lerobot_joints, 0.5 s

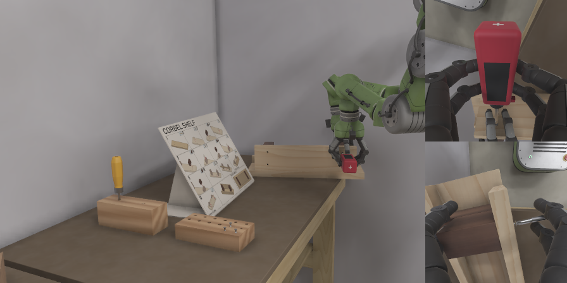R joints 24 -26 57 68 123 137 10, 362 -349 98, -16 -3 -99, -5 100 -2, 101, tips 18 -59 147, 18 58 147, -18 59 146, -18 -72 142. L joints -55 -1 25 82 144 119 30, 323 -177 104, 3 -18 -98, 97 26 -2, 34, tips 19 27 142, 18 -24 142, -18 -23 140, -18 27 143. Torso joints 822. Base. Camera 102 1188 420, 47 -87 -17, -88 -47 -4
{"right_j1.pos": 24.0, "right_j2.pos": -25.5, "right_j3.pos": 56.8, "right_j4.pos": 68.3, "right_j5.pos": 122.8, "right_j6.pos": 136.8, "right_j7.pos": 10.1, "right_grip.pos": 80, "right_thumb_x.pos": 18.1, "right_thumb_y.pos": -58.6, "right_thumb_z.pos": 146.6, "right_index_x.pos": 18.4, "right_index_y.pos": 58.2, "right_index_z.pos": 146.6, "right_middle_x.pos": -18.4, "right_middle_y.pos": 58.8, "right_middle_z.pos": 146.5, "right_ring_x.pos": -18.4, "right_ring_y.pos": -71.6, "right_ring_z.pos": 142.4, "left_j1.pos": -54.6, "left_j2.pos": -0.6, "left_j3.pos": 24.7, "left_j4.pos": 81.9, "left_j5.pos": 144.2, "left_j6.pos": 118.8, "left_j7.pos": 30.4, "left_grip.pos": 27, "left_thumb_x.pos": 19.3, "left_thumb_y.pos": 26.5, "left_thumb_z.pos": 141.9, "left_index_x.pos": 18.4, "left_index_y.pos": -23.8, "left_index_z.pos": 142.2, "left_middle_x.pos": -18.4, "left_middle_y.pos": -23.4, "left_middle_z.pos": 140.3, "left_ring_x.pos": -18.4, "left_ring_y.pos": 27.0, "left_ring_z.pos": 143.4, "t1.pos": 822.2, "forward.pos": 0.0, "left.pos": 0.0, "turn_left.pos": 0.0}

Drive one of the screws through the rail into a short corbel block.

{"right_j1.pos": 22.9, "right_j2.pos": -26.4, "right_j3.pos": 56.3, "right_j4.pos": 68.8, "right_j5.pos": 123.4, "right_j6.pos": 137.1, "right_j7.pos": 10.6, "right_grip.pos": 80, "right_thumb_x.pos": 18.1, "right_thumb_y.pos": -58.7, "right_thumb_z.pos": 146.6, "right_index_x.pos": 18.4, "right_index_y.pos": 58.8, "right_index_z.pos": 146.8, "right_middle_x.pos": -18.4, "right_middle_y.pos": 58.9, "right_middle_z.pos": 146.4, "right_ring_x.pos": -18.4, "right_ring_y.pos": -16.9, "right_ring_z.pos": 144.4, "left_j1.pos": -55.4, "left_j2.pos": 1.3, "left_j3.pos": 24.5, "left_j4.pos": 80.6, "left_j5.pos": 143.9, "left_j6.pos": 117.7, "left_j7.pos": 31.0, "left_grip.pos": 15, "left_thumb_x.pos": 18.1, "left_thumb_y.pos": -24.7, "left_thumb_z.pos": 108.0, "left_index_x.pos": 18.4, "left_index_y.pos": 37.2, "left_index_z.pos": 88.3, "left_middle_x.pos": -18.4, "left_middle_y.pos": 35.6, "left_middle_z.pos": 92.3, "left_ring_x.pos": -18.4, "left_ring_y.pos": -37.9, "left_ring_z.pos": 85.3, "t1.pos": 822.1, "forward.pos": 0.0, "left.pos": -0.1, "turn_left.pos": 0.0}
